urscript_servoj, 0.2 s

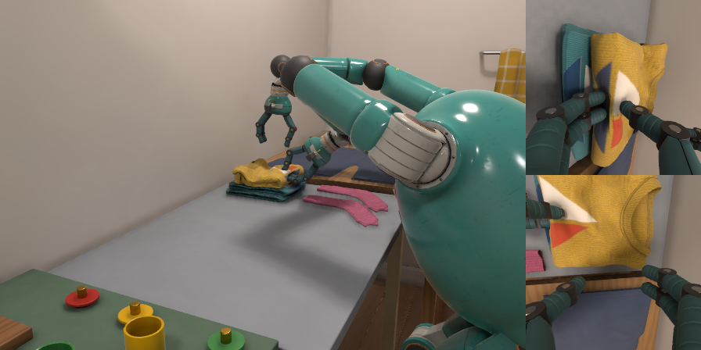R joints 135 56 -90 69 106 -89 31, 647 -170 150, 10 1 -100, 98 18 10, 67, tips 0 -43 146, 12 42 147, -12 42 147. L joints 147 17 -107 97 -114 83 126, 546 -100 73, 77 14 -63, 62 9 78, 16, tips 0 16 145, 12 -18 147, -12 -16 147. Torso joints 328. Base. Camera -163 1045 425, 56 -79 -26, -82 -58 -1
servoj([2.3554, 0.9786, -1.5724, 1.2039, 1.8471, -1.5448, 0.5438]) # right
rq_move(119) # right
set_thumb([0.000, -0.043, 0.146]) # right
set_index([0.012, 0.042, 0.147]) # right
set_middle([-0.012, 0.042, 0.147]) # right
servoj([2.5621, 0.2965, -1.8647, 1.6989, -1.9984, 1.4425, 2.2020]) # left
rq_move(223) # left
set_thumb([0.000, 0.016, 0.145]) # left
set_index([0.012, -0.018, 0.147]) # left
set_middle([-0.012, -0.016, 0.147]) # left
set_torso([0.328])
set_base([0.000, 0.000, 0.0000])

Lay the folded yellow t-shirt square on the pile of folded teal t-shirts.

rq_move(118) # right
set_index([0.012, 0.042, 0.146]) # right
servoj([2.5587, 0.2944, -1.8667, 1.6983, -2.0017, 1.4419, 2.2050]) # left
rq_move(242) # left
set_thumb([0.000, 0.011, 0.145]) # left
set_index([0.012, -0.012, 0.147]) # left
set_middle([-0.012, -0.010, 0.147]) # left
set_base([0.000, 0.000, 0.0001])
